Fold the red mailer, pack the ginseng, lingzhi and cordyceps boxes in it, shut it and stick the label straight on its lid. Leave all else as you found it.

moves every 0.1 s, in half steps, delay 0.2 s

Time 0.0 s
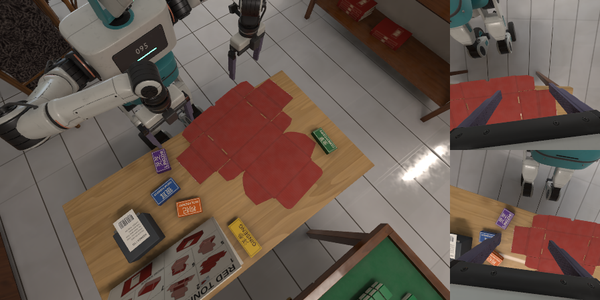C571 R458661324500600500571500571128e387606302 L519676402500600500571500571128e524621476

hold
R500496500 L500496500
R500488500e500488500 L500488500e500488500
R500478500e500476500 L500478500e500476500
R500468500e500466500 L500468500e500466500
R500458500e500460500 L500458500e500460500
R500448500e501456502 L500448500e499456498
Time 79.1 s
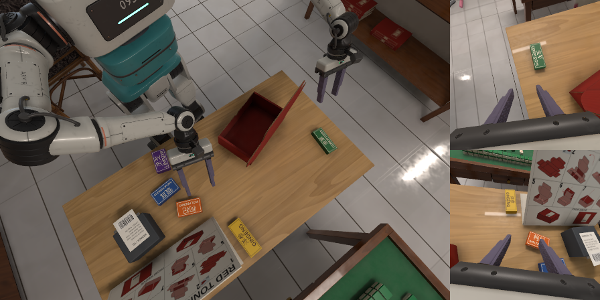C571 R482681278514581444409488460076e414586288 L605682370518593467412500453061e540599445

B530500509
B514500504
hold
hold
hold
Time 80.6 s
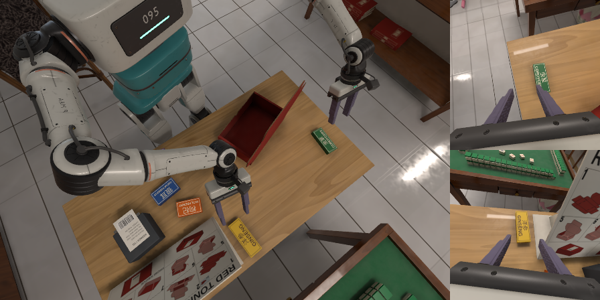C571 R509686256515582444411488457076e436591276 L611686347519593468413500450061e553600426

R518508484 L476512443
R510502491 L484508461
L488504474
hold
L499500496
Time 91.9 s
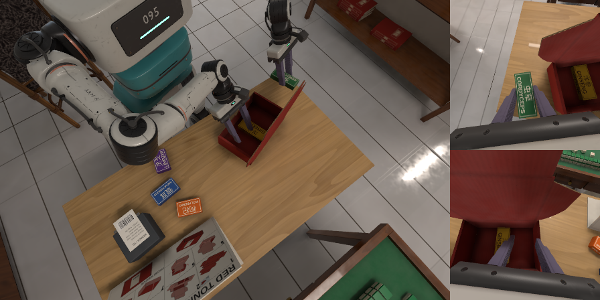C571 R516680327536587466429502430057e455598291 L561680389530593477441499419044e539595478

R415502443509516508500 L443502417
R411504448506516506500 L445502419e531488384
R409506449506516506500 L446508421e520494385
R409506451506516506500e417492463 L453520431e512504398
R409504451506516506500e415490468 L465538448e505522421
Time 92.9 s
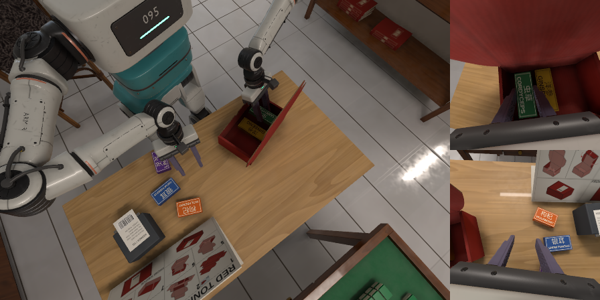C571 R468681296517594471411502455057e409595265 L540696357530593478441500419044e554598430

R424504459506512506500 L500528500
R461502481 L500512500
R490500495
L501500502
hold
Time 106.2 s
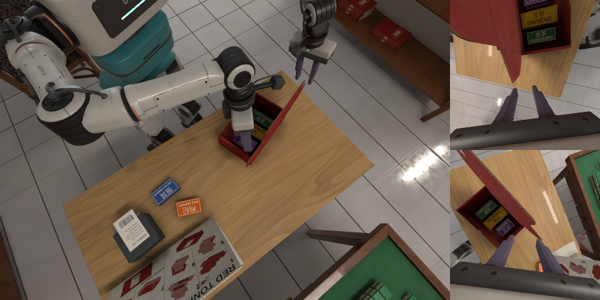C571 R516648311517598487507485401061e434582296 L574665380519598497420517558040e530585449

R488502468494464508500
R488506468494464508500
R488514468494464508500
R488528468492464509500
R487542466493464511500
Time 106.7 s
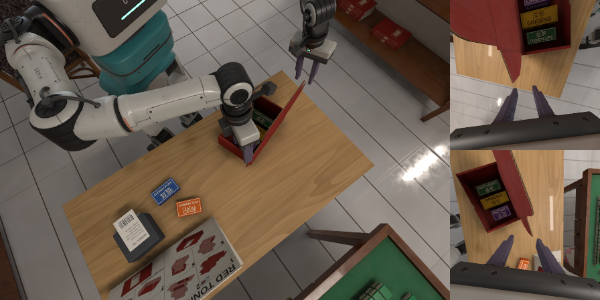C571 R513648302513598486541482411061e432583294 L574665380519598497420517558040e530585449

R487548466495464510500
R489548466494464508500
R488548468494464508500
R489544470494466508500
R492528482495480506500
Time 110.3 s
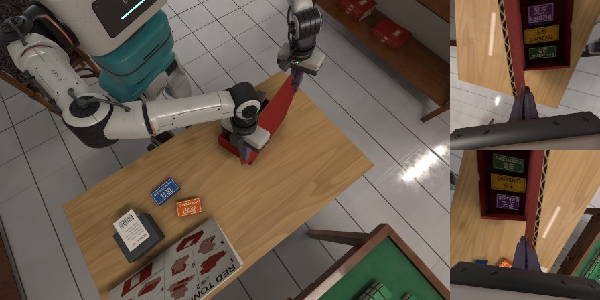C571 R516665303507598483572483433002e438591298 L564666369518598498414517548002e529583440

R493502513507536496500 L487502504495464506500
R494502514507536496500 L487500504495464506500
R496500514508536498500 L486500502495464506500
R498500513506536498500 L485500498495464506500
R498502513506538498500 L486500496497464505500
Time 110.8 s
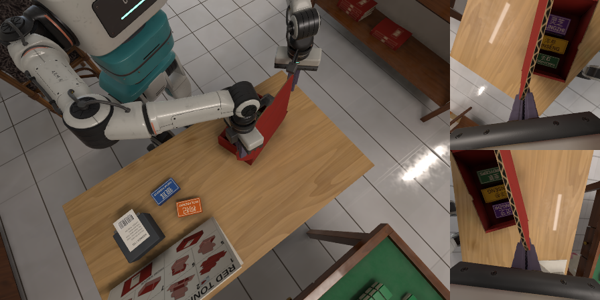C571 R514666306505599486548486413002e438591298 L561666371515599500403515519002e529583441

R498500515506538498500 L486500496497464505500
R498500515506536498500 L486500496497462505500
R501500516505534496500 L484500497497464505500
R501500516505536496500 L484500497497464505500
R501500516506536498500 L486500496497464505500e496492495
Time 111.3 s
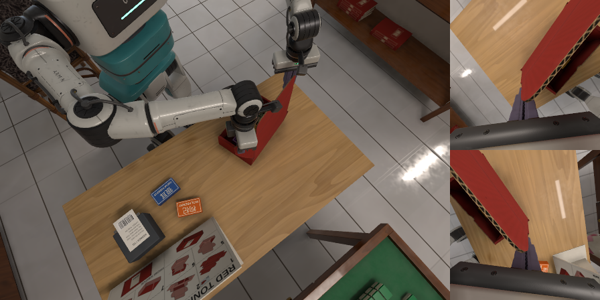C571 R513666310502600491511491401002e439592299 L557666370509600501402509480002e529583439

R502500514505536496500 L486500494497464503500
R504500513503536497500 L487500492497464503500
R507500515503536497500 L487500492497464503500
R507502515503536497500 L487500492497464503500
R505500515503536497500 L487500492496464501500
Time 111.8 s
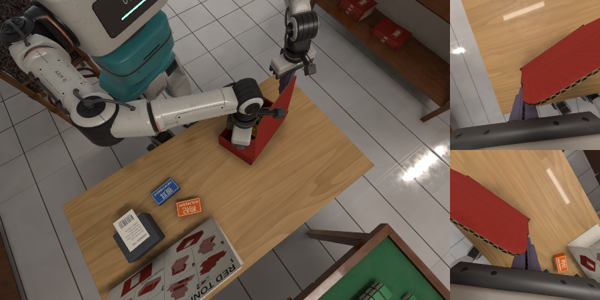C571 R513666314501600495476496403002e440593300 L553667368505600501415505448002e528582438

R505500515503536495500 L487500492496464501500
R505502515502536493500 L487502492494464500500
R503504516501534491500 L486504494493464498500
R501506516498532488500 L484506495491466497500
R499510517495532485500 L485508498487470492500
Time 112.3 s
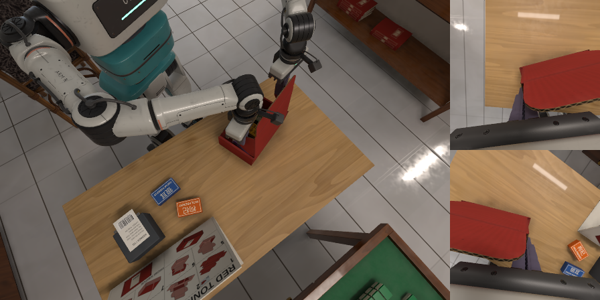C571 R515667318504600497447499415002e440593300 L549667366505600497435501424002e528582438

R494514514489522478500e479488481 L485514505484480484500
R487520511482510476500 L484518509481490479500
R482524510480502475500 L483522514481498474500
R480526508477498474500 L484524516483502472500
R482528508475496474500 L486526517483504472500e506520532
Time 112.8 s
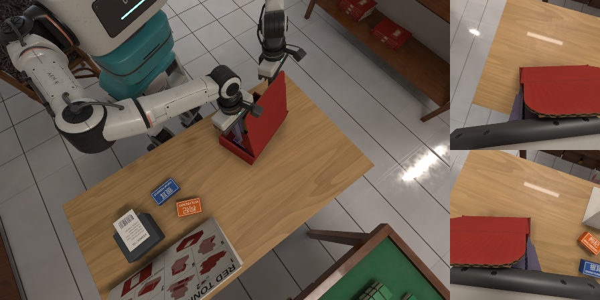C571 R513670323522596486433505426002e435591295 L545671367521596483450496413002e529579447

R483528505475496474500 L488528516483504472500e508536533
R485530505474496477500 L492528513483506472500e508542525
R488528502474496479500 L493526511485506471500e508552520
R494516500483498486500 L495514506490504482500
R497506499
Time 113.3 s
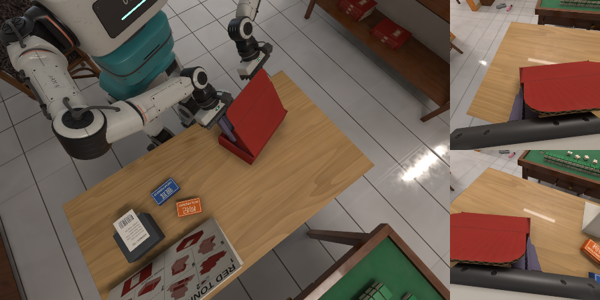C571 R508678325547582468439504421002e432593293 L541678370546582466444497417002e530585455

hold
hold
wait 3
L502498499
hold
hold
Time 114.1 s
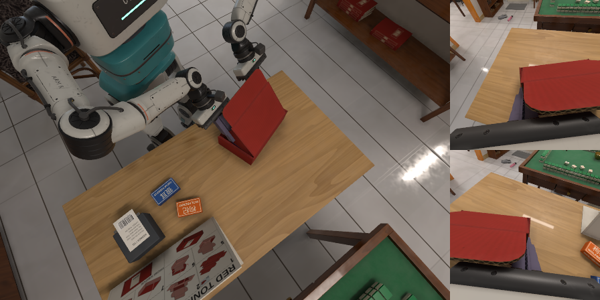C571 R507679325550579465440503420002e433595293 L541680371550579464443498418002e531589456

hold
L501498502498500501512
hold
hold
hold
hold
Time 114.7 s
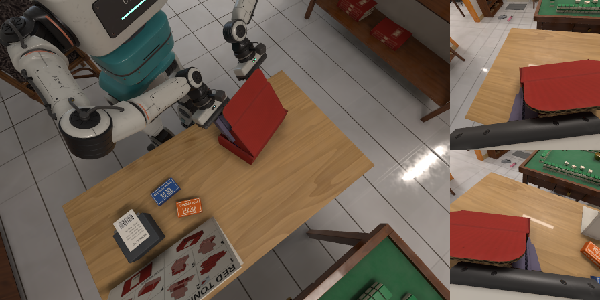C571 R508679325550579465440503420002e433595294 L541679371550579464443498418002e531589457

hold
L489486505
L472458519
L464440532
L469436541e488464543
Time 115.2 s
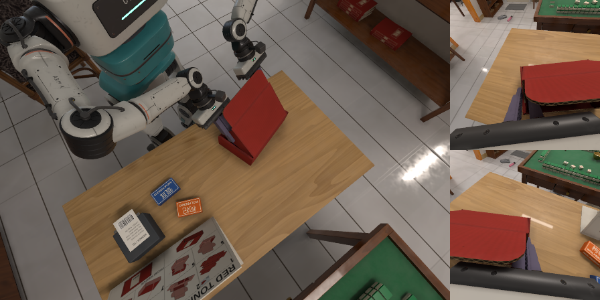C571 R507679325549579464439502421002e434595294 L539677372549579463443497418014e530587459

R500500500499500498500 L493450552e484474564
L529474566504500505500e478508603
L538482561506502513500
L520468536508504525500
L499454511510506531500
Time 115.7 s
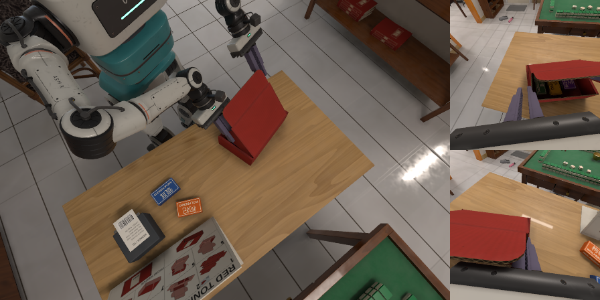C571 R507679325549579464439502421002e434595294 L537664384548580464443497418014e526584476

L492450502510506532500
L491450505511506534500
L489450505511506534500
L487450504511506534500
L488448502511508534500
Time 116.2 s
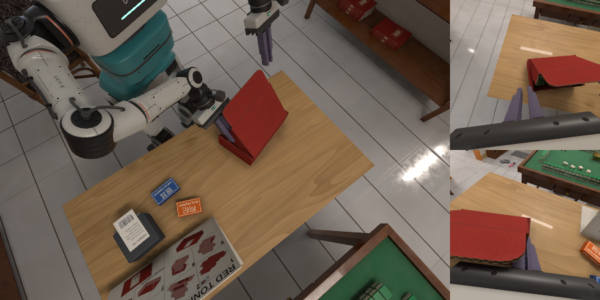C571 R507679325549579464439502421002e434595294 L538652390522592468441487420014e521579485

L479456486510506531500e508474460
L460470454507504521500e512470438
L449484430504502511500e512470425
L447496418502502506500e510476419
L450506421
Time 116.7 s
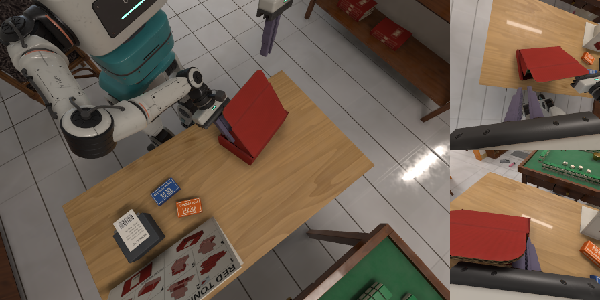C571 R507679325549579464439502421002e434595294 L533640385494597476441477422014e523573476

L459516435
L470524459
L484530482
L492524496
L498512501
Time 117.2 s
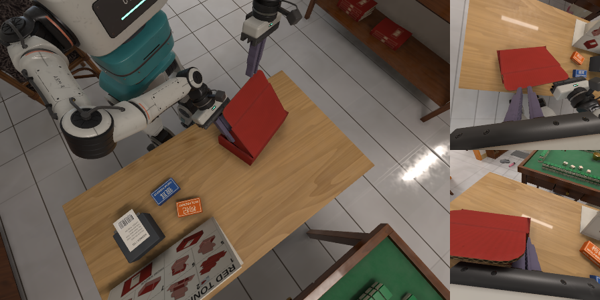C571 R507679325549579464439502421002e434595294 L521643367491597477441476423014e526569457

hold
R503498501
hold
R503498501499498498512
R501498502
hold
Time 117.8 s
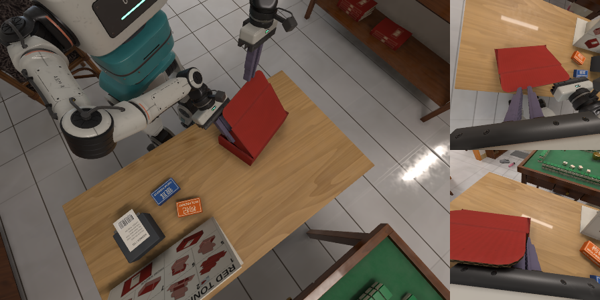C571 R507680325549579464439502421002e434595294 L520645366491597477441476423014e526570457

hold
R491486505
R474460517
R462442525
R457438524e485458492
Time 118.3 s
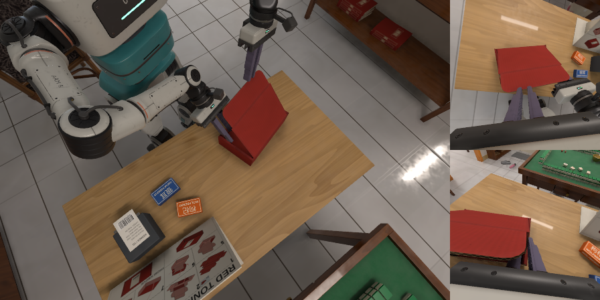C571 R506677326550579464439502421014e433594294 L520646366491597477441476423014e526570457

R451454497e470464484
R444478455e436478461
R454496445
R478500471
hold
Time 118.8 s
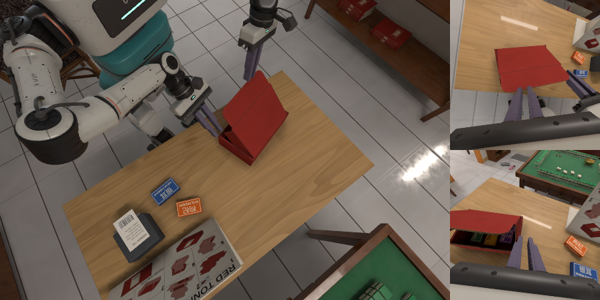C571 R492665323550578464439503421014e424586288 L520646366491597476441476423014e526570457

hold
hold
hold
R501492458500502500540 L491516505500500500486
R506484419503500501540 L483532512501502502500
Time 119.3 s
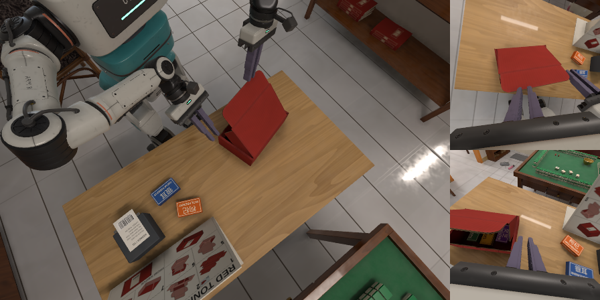C571 R491665321550579464439502421014e420586286 L520646366491597476441476423014e526570457

R526490414507500508540 L479540513503504501500
R551502428509500514540e491486499 L479538513
R568512443512498517540 L482538516501500502500
R576518455512498519540 L482538516501500504500
R583520472512498519540 L483538514
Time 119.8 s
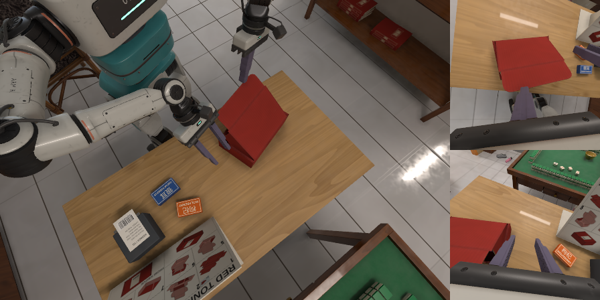C571 R499664303544584468439502421054e411584282 L515654369490597477440476423000e527573458

R587520490511500515540 L485540513
R584518520507500510540 L485540513503500501500
R578516549503500503533 L487540512
R573518565 L487540511501500502500e503510495
R568520571 L488542510501500502500
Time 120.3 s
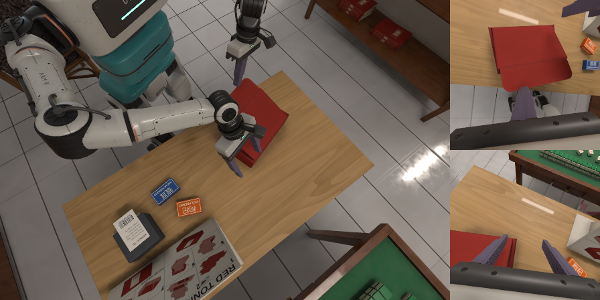C571 R522669301531592477439500421094e430588292 L510664373488597479441476423000e528577459

R558536570 L490542507503500501500
R546550565 L492542507
R531558553e538530549 L494542506501500502500
R518556538 L495542504501500502500
R509546522 L495542504
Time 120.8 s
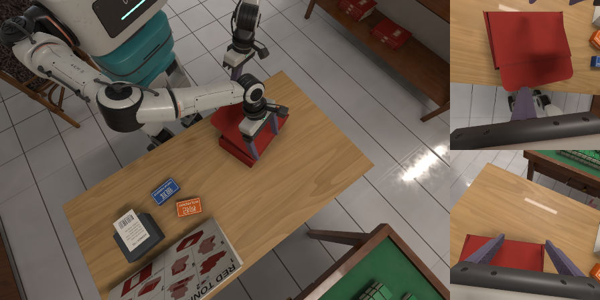C571 R537679319531592477439500421110e447596309 L508676375487597480441476423000e529581457

R500534508500498500500 L497542503503500501500
R498518501 L498546501
L503550497501500502500
L510548493
L515542489
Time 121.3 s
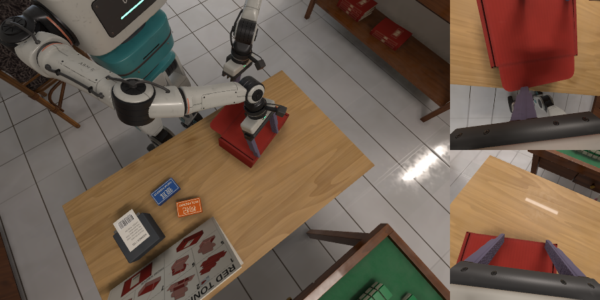C571 R539686323532592476439500420110e451601315 L507688376486597481441476423000e530587454

L521536485e500516481
L522530483e500512481
L517518486
L506506494
L487498511
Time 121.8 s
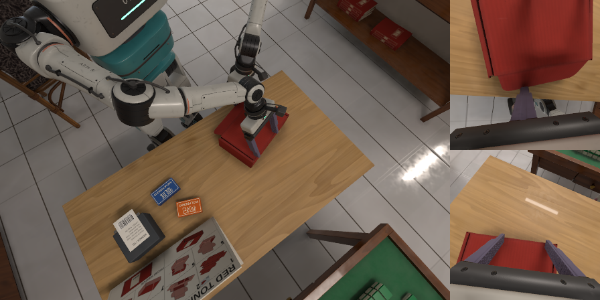C571 R539686323532592476439500420110e451601314 L510697373485597481442476422000e531593449

R499510498 L465490523
R506502494 L453480525498500501500
R517492486 L457468518497500503500
R530496476 L471450501495500506500
R535506472 L483436484492500507500e496470520
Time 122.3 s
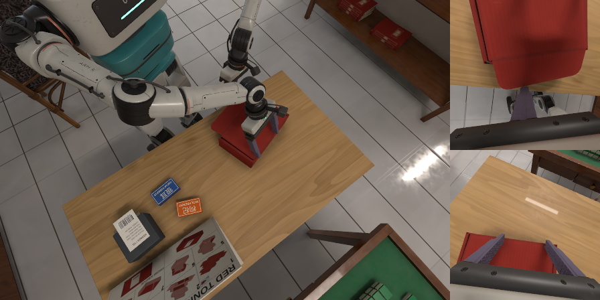C571 R540686323531592477440500420110e451601315 L502695377485597480442475423000e531591452

R523526480 L487430477492500507500
R510538493 L487434479492500507500
R504526499 L492460488
L497488497499502503500
R499500498 L499500498
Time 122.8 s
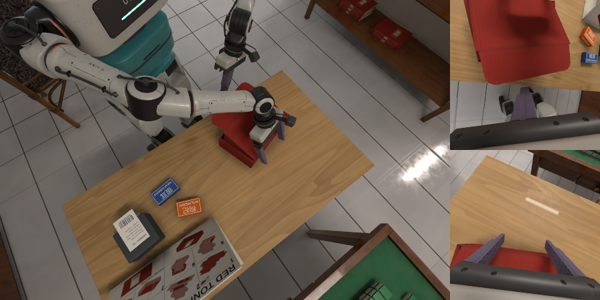C571 R546692318531592477440500420110e454608322 L498677373480594473444466425000e530584458

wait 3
L500502500
R500500500
L500502500
hold
hold
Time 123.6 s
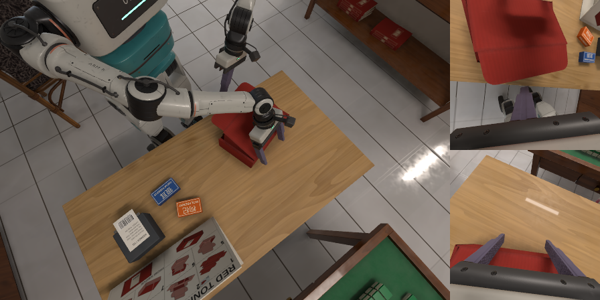C571 R546692318531592477440500420110e454608321 L498678373479594473443466425000e530584458

hold
R490500503 L508496485
R481500506 L516492472
R482500503 L519494475
R489500504 L519500481500498500500
R494500502 L520514483496498499500
L522526483491500497500
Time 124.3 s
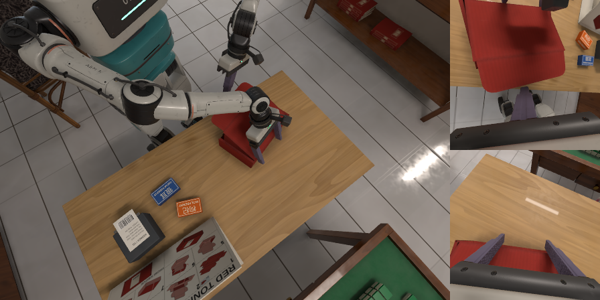C571 R543692319531592477440500420110e452606318 L501677369479594473443466425000e530584455

L528532481488500495500
L529530478488500495500
L534522475486500494500
R496506508 L539512469483500493500
L540506468483500493500e501510502
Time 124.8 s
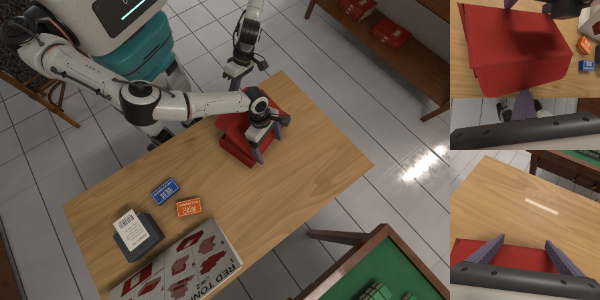C571 R543691318532592476439501421110e452606317 L506684364481592465442461428000e531590455

L542502468484500495500
L540500468486500494500
L537500472488500495500
L524498482
hold
